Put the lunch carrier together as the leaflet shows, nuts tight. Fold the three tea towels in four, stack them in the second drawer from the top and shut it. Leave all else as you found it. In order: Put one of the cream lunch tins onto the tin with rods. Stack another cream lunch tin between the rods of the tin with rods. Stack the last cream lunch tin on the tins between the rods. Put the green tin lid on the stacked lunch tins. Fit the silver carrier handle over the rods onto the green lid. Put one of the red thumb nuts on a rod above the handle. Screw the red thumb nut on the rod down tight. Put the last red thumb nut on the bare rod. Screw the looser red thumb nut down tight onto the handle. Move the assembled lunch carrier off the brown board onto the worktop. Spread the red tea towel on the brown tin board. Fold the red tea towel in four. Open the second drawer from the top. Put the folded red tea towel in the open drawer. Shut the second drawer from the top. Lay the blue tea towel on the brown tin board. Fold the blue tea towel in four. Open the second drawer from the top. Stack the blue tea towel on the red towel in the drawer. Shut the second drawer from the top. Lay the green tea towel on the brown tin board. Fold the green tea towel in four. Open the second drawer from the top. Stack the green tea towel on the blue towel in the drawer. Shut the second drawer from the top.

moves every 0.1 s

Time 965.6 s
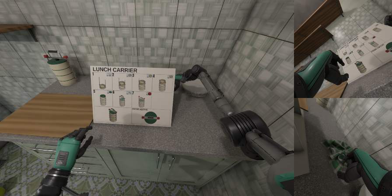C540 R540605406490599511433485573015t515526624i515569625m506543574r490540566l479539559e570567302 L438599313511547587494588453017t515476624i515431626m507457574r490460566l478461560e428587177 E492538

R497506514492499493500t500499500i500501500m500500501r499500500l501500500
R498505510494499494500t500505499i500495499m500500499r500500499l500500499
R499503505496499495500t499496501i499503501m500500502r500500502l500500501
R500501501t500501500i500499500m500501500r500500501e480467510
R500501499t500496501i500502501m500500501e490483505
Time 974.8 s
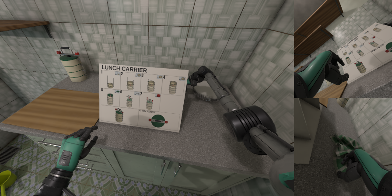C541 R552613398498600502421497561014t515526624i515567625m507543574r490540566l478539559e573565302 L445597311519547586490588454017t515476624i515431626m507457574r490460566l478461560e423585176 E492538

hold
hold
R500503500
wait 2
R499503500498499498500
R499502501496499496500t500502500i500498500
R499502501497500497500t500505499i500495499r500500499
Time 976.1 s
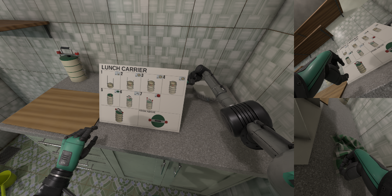C541 R552613398502600498420502560000t516540621i517553622m507543570r490540562l479540556e570562304 L445597310519547586490588454017t515476624i515431626m507457574r490460566l478461560e423585176 E492538

R498500501m500500497r500500497l500500498
Rt501505499i501495499m500500497l500500498
Rt500494503i499507503m499500506r500500505l500499504
Rt500499501i500502501m500500505r500500504l500499504
Rt500504499i500497499m500501501r500501500l500500501
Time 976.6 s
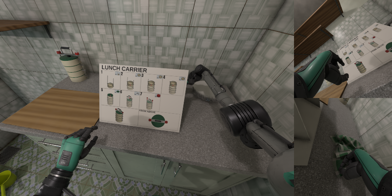C541 R551613398502600498420502560000t516539623i517555624m506543572r490540564l479539558e570562304 L445597311519547586490588454017t515476624i515431626m507457574r490460566l478461560e423585176 E492538

R499500501t500506498i500494498m500500497r500500497l501501497
Rt501509497i501491497r500500497
R499500501m500500497r500500497l501501498
R499500501t501508497m500500497l500500498
Rt501508497i502492497m500500497r500501497l500500498
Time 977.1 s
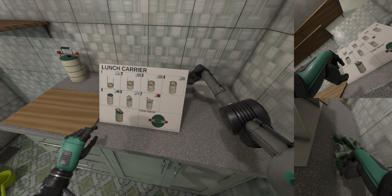C541 R551613399502600498420502560000t516542622i517552623m506543568r490540560l479540554e569561305 L445597310519547586490588454017t515476624i515431626m507457574r490460566l478461560e423585176 E492538

R498500501t501509497m500500497l500500498
Ri501492497m500500497r500501498l500501498
R498500501
Ri501491496m500501498r500501499
Rt501509497l500501499
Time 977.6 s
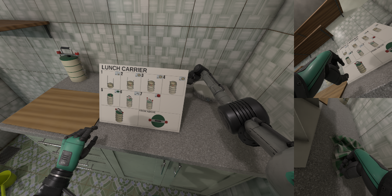C541 R550613399502600498420502560000t516542622i517552623m506544564r490541557l478541552e568560305 L445597311519547586490588454017t515476624i515431626m507457574r490460566l478461560e423585176 E492538

Rr499501499
Rm500501499r499501499
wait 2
R500499500
R500498500
R500496500
R500494500
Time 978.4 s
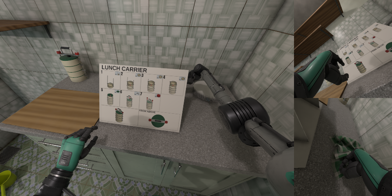C541 R550613399502600498420502560000t515542622i517552623m506545562r490543556l478542551e569560305 L445597310519547586490588454017t515476624i515431626m507457574r490460566l478461560e423585176 E492538

R500492500
R500492500t500499502i499502502m500498512r500498510l501497509
R500495500
R500497500t499500502i499501502
Rt500504500i500497500
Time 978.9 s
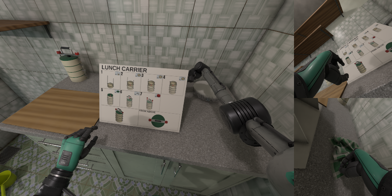C541 R550610399502600498420502560000t515540624i516554626m506543574r490540565l479539559e569560305 L445597310519547586490588454017t515476624i515431626m507457574r490460566l478461560e423585176 E492538

Rt501504499i501496499
Rt501511496i502489496m500500497r500500498l500500498
Rt501509497i502491497r500500497l501500497
Rt500505499i500496499m500500497r500500498l501500498
Rt500502499i500497499r500500499
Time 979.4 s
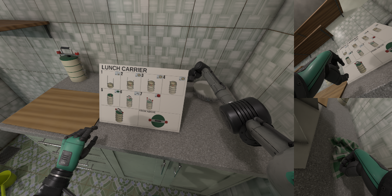C541 R550610399502600498420502560000t515542625i516553626m506543571r490541563l479539557e569560305 L445597310519547586490588454017t515476624i515431626m507457574r490460566l478461560e423585176 E492538

R501500499t501499499i500501499m500500501r500500501l500500501
R502500498t501494500i500505500m500500503r500500502l500500502
Rt501487500i499511500
Rt500484500i499514500r500500502
Rt500488500
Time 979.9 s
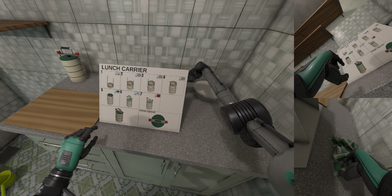C541 R550610399502600498420502560010t515529624i516565625m507543574r490540566l479539559e570561305 L445597310519547586490588454017t515476624i515431626m507457574r490460566l478461560e423585176 E492538

Ri499506500
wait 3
Rt500498500i500502500
hold
R501500499
R504501496
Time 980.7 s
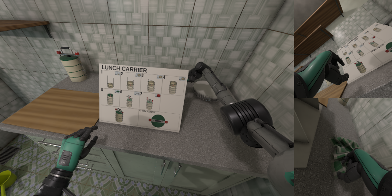C541 R551610399502600498420502560018t515523624i515570625m507543574r490540566l479539559e570561305 L445597310519547586490588454017t515476624i515431626m507457574r490460566l478461560e423585176 E492538

R505502496501500500500
R503503498
R500505499
R500505500
R500504500
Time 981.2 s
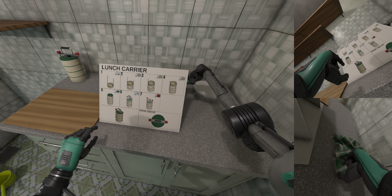C541 R552612398502600499420502560018t515523624i515570625m507543574r490540566l479539559e572563303 L445597310519547586490588454017t515476624i515431626m507457574r490460566l478461560e423585176 E492538

R500503500
R500503500
hold
R500501500
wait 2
Rt500501500
R501501499t500507499i500494499m500500499r500500499
R502501498t501512498i501489498m500500497r500500497l500500498
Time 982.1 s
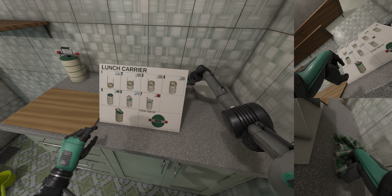C541 R552613398502600499420502560017t515524624i515570625m507543574r490540566l479539559e572563303 L445597311519547586490588454017t515476624i515431626m507457574r490460566l478461560e423585176 E492538

Rt501516496i502484496l501500497
R502500499t501513497i502487497m500500497r500500497
R502500499t500509498i501491498m500500497r500500497l501501497
Rt500505499m500500497r500500497
R501500499t500501500i500499500m500500497r500500497l500500498
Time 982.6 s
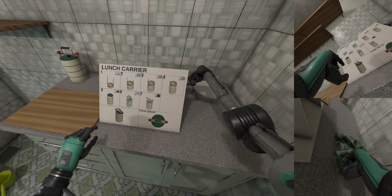C541 R553613397502600499420502560000t516541621i517553622m507543569r490540561l479540555e572564302 L445597310519547586490588454017t515476624i515431626m507457574r490460566l478461560e423585176 E492538

R502499499t499491503i498508503m500500505r500500505l500499504
R502499498t499492503l500499505
R502500498t499496502i499505502r500500505l500500504
Rt501506499i501495499m500500499r500501499l500501500
R501502499t501513496i502489496m500500497r500500497l501500497
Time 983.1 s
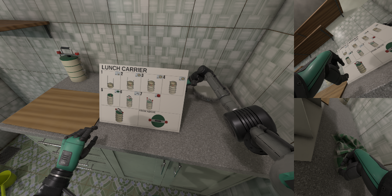C541 R554613396502600499420502560000t515536623i516558624m507543573r490540565l479539559e573565302 L445597311519547586490588454017t515476624i515431626m507457574r490460566l478461560e423585176 E492538

R501501499t501513496i502488496l501500497
R501500499m500500497r500500497l501500497
R501500499m500500497r500500497l500500498
R501500499t501508497m500500497l500500498
R502500499t499497503i499503503m499500505r500500505l500500504
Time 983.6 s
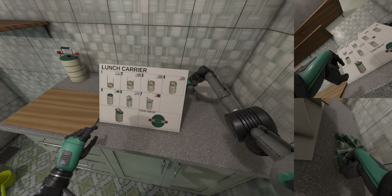C541 R554613396502600499420502560000t516542622i517553623m507543568r490540561l479539555e574565301 L445597311519547586490588454017t515476624i515431626m507457574r490460566l478461560e423585176 E492538

hold
R501501499t500499502i500501502
Rt500503501i500497501
Rt500505500i500496500
Rt500505500i501495500
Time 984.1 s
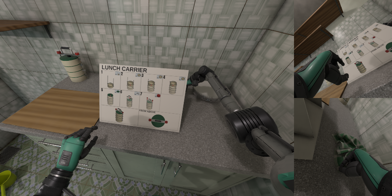C541 R555613396502600500420502560000t515541625i516553626m506543574r490540566l479539559e575566301 L445597311519547586490588454017t515476624i515431626m507457574r490460566l478461560e423585176 E492538

Rt500506499i501494498
Rt501506498r500500499
Rt501511495i502488496m500500498r500500497l500500498
Rt502517493i503482493m500500497
Rt502517493r500500497l501500497
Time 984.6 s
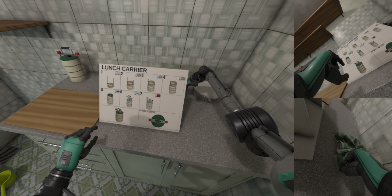C541 R555613396502600499420502560000t515543625i518552626m506543572r490540564l479539558e575566301 L445597311519547586490588454017t515476624i515431626m507457574r490460566l478461560e423585176 E492538

Rm501500497r500500497
Rm501500497r500500497l501501498
Rm500500497r500500497l500500498
R500502499m500500497r500500497l500500498
R500501499m500500497l500500498
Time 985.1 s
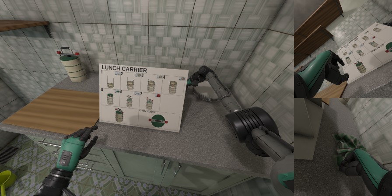C541 R555613396502600499420502560000t515543625i519551626m506544567r490540560l479540554e575566301 L445597311519547586490588454017t515476624i515431626m507457574r490460566l478461560e423585176 E492538

R500498500m500500497r500501497l500501498
R500494500m500500497l500501498
R499489500500500501500l500501498
R498488500502498504500m500501498r499501498
R497488500504496506500l500501499
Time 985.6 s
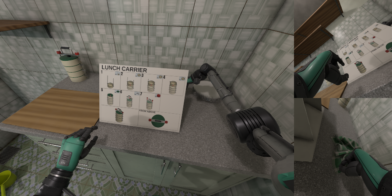C541 R554609396498600501419498559000t515543624i519551626m506544564r490541557l479541551e575565301 L445597310519547586490588454017t515476624i515431626m507457574r490460566l478461560e423585176 E492538

R497489500506496508500t502514495i500486494m500501499r499501499
R496489501506496509500r500501500
R496491500505496508500
R496492500504496507500t503515494i503485494m500500501
R497494500503497505500t502508497i502493498m500501498r500501498l500501499
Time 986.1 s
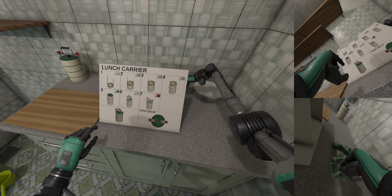C541 R552604396484598510416481552000t514543625i518552626m506545563r490542556l478542551e577567299 L445597310519547586490588454017t515476624i515431626m507457574r490460566l478461560e423585176 E492538

R498497500502498503500t501504498i501497499m500500501r500501500l500500501
R499499500t500503498m500499502r500500502l501499502
Rt501503499m500499505r500499504l501498504
Rt501502499i500501500m500499505r500498505l501498504
Rm500499506r500498505l500499504
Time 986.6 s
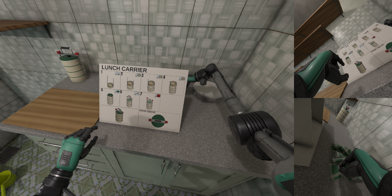C541 R551603396482598511416479550000t514539625i518550625m506544568r490541560l479540555e577567299 L445597310519547586490588454017t515476624i515431626m507457574r490460566l478461560e423585176 E492538

Rt501502499i500503501m500500505r500499505l500499504
Rt500503499i500502501m500500504
Rt500505498i500499499r500500502
Rt500506498i500497499
Rt501500499i500501500
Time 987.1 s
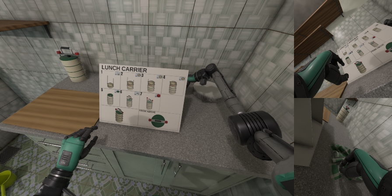C541 R551603396482598511416479550000t514541624i517552626m506544572r490541564l478539558e577567299 L445597310519547586490588454017t515476624i515431626m507457574r490460566l478461560e423585176 E492538

R499500500t501496500i500504500m500500501r500500501l501500501
R498501501501500501500t501488500i499512500m500500502r500500502
R496501501t500494500i499506500
R496501501501499502500t500492500i498509500l500500501
R495502502501499502500i499503500
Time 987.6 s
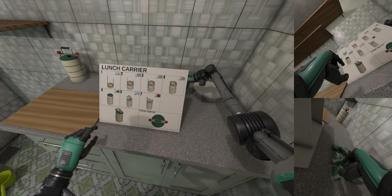C541 R550604397480597512416477549006t515531624i516562626m506544574r490540566l479539559e576568299 L445597310519547586490588454017t515476624i515431626m507457574r490460566l478461560e423585176 E492538

R494502503501500502500t500492501i499508500
R493502503501500503500t500497501i499504500
R492503503502499503500t500493501i499508500
R491503503502499503500t500498500i499502500
R490504504502499503500t500493500i500507500
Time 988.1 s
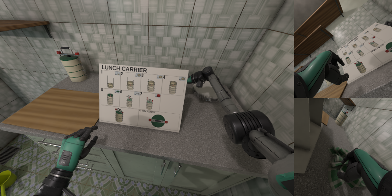C541 R546605398476596514417472548017t515524625i515570626m506544574r490541566l479539560e573568300 L445597310519547586490588454017t515476624i515431626m507457574r490460566l478461560e423585176 E492538

R490504504502499504500t500499500i500501500
R492503503502499504500t500494500i500507500
R495503502502499503500t501491500i500509500
R495504501
R495505501
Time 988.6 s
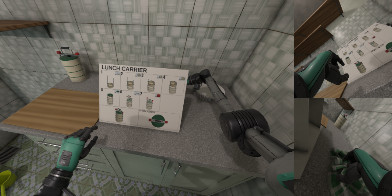C541 R541608400470594516418466546033t515514625i515581626m506544574r490541566l479539560e570567301 L445597310519547586490588454017t515476624i515431626m507457574r490460566l478461560e423585176 E492538

R497506501t500498500i500501500
R498505501
R499504500
R499503500
hold
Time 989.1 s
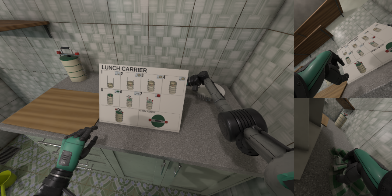C541 R540610400470594517418466546034t515513625i515581626m506544574r490541566l479539560e569567302 L445597311519547586490588454017t515476624i515431626m507457574r490460566l478461560e423585176 E492538

R500501500
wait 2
R499502501t500503500i500497500
R498502501t500507499i500494499m500500499r500500499l500500499
R497502501t500514498i501487498m500500497r500500497l500500497
R496502501t501520496i502481496l501500497
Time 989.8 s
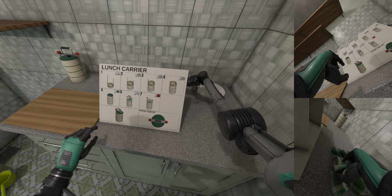C541 R540611401470594516418466546024t515520624i515574625m506544573r490541565l479539559e569566302 L445597311519547586490588454017t515476624i515431626m507457574r490460566l478461560e423585176 E492538

R497500501t501518497i502483497m500500497r500500497
R497500501t501514497i501487497m500500497r500500497l501501497
R498500501t501509498i501491498m500500497
R498501501t500507499i500494499m500500497r500500497
R498501502m500500497r500500497l500500498
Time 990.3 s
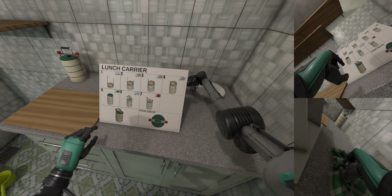C541 R538611401470594516418466546000t517540620i517555622m507544568r490540561l479540555e567566303 L445597311519547586490588454017t515476624i515431626m507457574r490460566l478461560e423585176 E492538

R497500502t500505499i500495499m500500497l500500498
R497500501t500506499i501494499m500500497r500501497l500500498
R497501501t500507498i501493498m500500497l500501498
R497501501t500509497i501491497
R497501501t500510497i501490497m500501498r499501499
